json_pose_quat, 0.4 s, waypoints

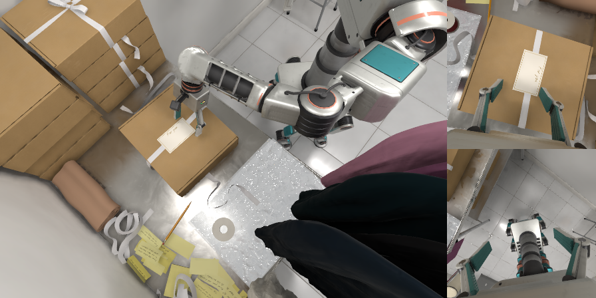R 342 4 315, 0 0 -100, 0 -100 0, 144. L 697 363 133, 24 24 -94, 70 -71 -1, 92. Camera 568 729 946, 1 -30 -95, -100 7 -3
{"right": {"position": [0.342, 0.004, 0.315], "rotation": [0.000, -1.000, 0.000, 0.001], "gripper": 0.144}, "left": {"position": [0.697, 0.363, 0.133], "rotation": [0.069, -0.911, -0.373, -0.159], "gripper": 0.092}}

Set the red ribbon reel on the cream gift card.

{"right": {"position": [0.343, 0.005, 0.315]}, "left": {"position": [0.664, 0.487, 0.137], "rotation": [0.138, -0.800, -0.560, -0.163], "gripper": 0.108}}
